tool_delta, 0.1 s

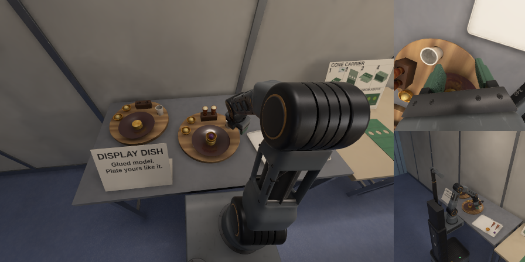R 197 544 454, 25 94 22, 66 0 -75, 62. Base. Head -4 52. Camera 650, 0 79 62, 100 0 0

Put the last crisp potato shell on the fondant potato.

R530546516494501516500 B500500500
